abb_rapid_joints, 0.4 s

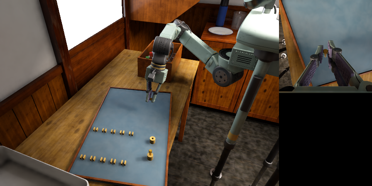R joints 21 109 -68 124 -69 84 8, 480 317 99, 5 23 -97, 98 17 9, 11. Torso joints 585. Base. Camera 120 952 665, 45 -67 -59, -83 -55 -1
MoveAbsJ [20.7,109.3,-68.5,124.1,-68.9,83.9,8.3], vmax, fine, tool0;
g_MoveTo 11.1;
Set_torso [584.7];
Set_base [0.0,0.0,0.0];

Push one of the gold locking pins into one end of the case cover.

MoveAbsJ [21.3,112.4,-73.1,121.8,-69.9,97.7,4.3], vmax, fine, tool0;
g_MoveTo 6.9;
Set_torso [583.4];
Set_base [0.1,-0.1,0.0];
